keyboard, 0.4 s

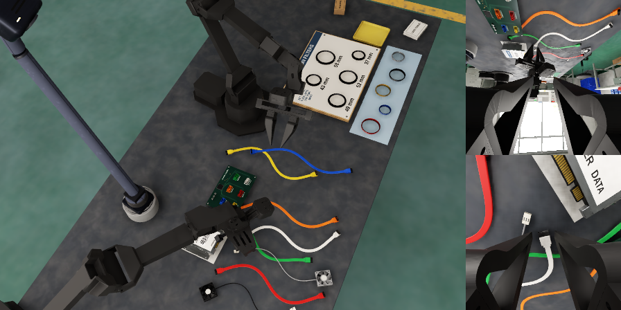R -68 1219 480, 9 100 4, -48 0 88, 29. L 42 1013 671, -27 62 -74, 93 -4 -37, 26. Camera 1234, -6 85 53, 100 7 0

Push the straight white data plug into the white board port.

R> a1 f2 L> d6 r9 w2 k2 q2 j2
